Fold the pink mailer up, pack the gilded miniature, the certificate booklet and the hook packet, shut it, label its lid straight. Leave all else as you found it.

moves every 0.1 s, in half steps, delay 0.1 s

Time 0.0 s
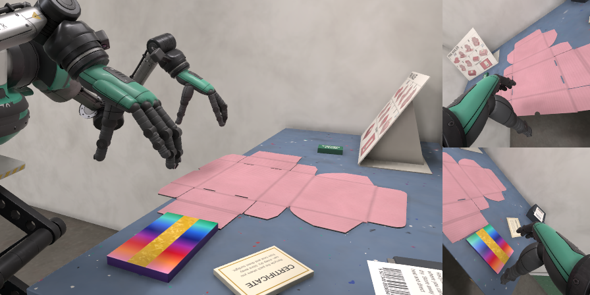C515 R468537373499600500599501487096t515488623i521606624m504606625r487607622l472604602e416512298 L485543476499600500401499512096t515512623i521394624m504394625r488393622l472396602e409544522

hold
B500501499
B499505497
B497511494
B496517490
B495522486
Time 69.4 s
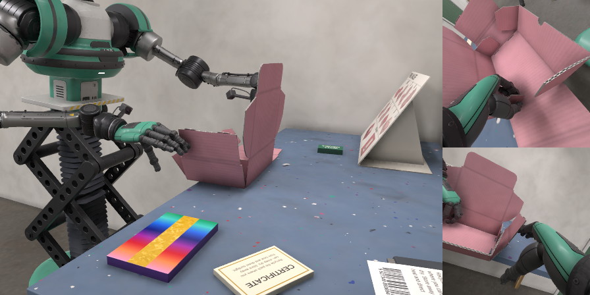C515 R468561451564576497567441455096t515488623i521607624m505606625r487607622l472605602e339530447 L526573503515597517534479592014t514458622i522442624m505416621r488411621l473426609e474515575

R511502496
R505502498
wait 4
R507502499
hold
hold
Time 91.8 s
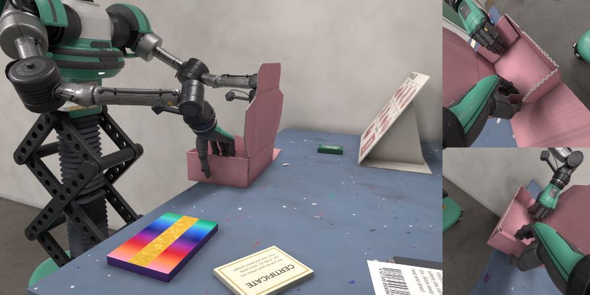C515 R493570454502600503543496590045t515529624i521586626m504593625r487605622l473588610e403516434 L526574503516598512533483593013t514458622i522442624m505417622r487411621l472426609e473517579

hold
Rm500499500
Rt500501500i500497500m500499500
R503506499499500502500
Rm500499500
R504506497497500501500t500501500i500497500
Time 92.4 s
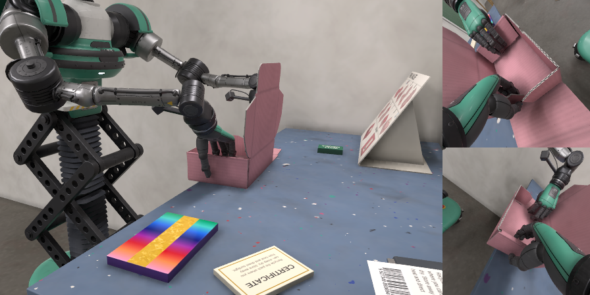C515 R493570454502600503543496590043t515531624i521585626m504591625r487605622l473589609e404516434 L526574503516598512533483593013t514458622i522442624m505417622r487411621l472426609e473517579

R504508497496500503500m500499500
R502508496496500503500i500497500m500499500
R501508498496500503500t500501500i500497500m500499500
R502508496m500499500
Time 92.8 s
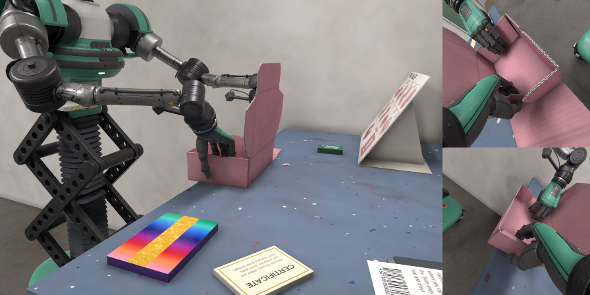C515 R493571454501600502543498590041t515531624i521584626m504590625r487605622l473589609e404516434 L526574503516598512533483593013t514458622i522442624m505417622r487411621l472426609e473517579

Ri500497500m500499500
R502504496t500501500i500496500m500499500
R502504496m500499500
hold
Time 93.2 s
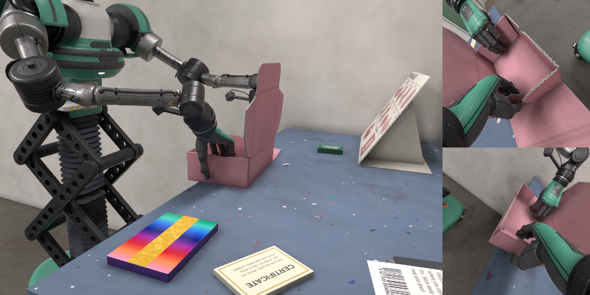C515 R493571454500600500543499590039t515532623i521584626m504589625r487605622l473589609e403516434 L526574503516598512533483593013t514458622i522442624m505417622r487411621l472426609e473517579

R503504495t500501500m500499500
R503502495502500501500
R503502495503500499500m500499500
R503502495505500498500i500496500
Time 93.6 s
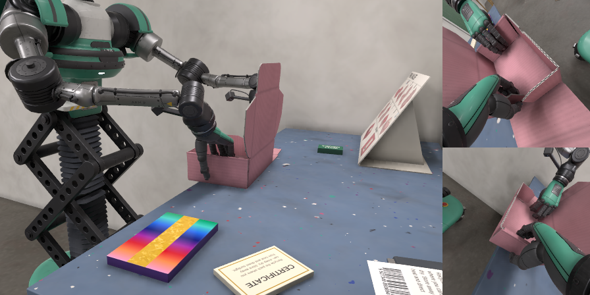C515 R493571453500600501543499590038t516533623i521584626m504588625r487605622l473589609e403516434 L526574503516598512533483593013t514458622i522442624m505417622r487411621l472426609e473517579

R503502495508500497500
R503502495509500495500t500501499
R503500495509500495500t500503499i500495500m500499500
R501500494511500496500t500504499i500494500r500499500
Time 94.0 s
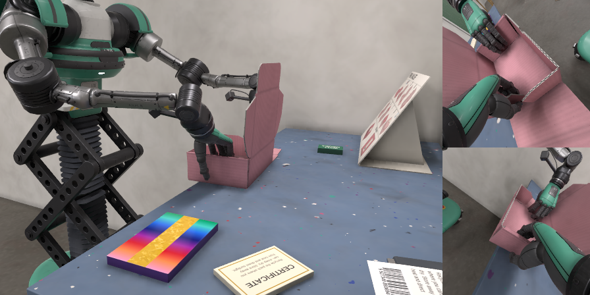C515 R492571452503600506543493590037t516534623i521583626m504588625r487605622l473589609e402517434 L526574503516598512533483593013t514458622i522442624m505417622r487411621l472426609e473517579

R501502494511500496500t500504499m500498500
R503502495508500497500t500504498i500493499l500501500
R504502495505500498500t500504498i500492499m500498499r500499500
Rt500504499m500498500r500499500
